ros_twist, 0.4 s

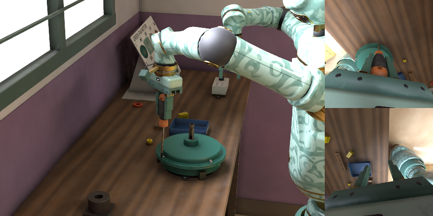R 381 -310 191, 0 0 -100, -99 -17 0, 52. L 535 117 199, 2 3 -100, 71 -70 -1, 32. Base. Camera 243 1558 801, 19 -91 -37, -98 -21 1

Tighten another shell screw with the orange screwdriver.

right_twist: {linear: {x: 0.000, y: 0.000, z: 0.000}, angular: {x: 0.00, y: 0.00, z: 0.00}}
right_gripper: {position: 0.052}
left_twist: {linear: {x: -0.005, y: -0.005, z: -0.001}, angular: {x: 0.02, y: 0.03, z: -2.16}}
left_gripper: {position: 0.023}
cmd_vel: {linear: {x: 0.000, y: 0.000}, angular: {z: 0.000}}
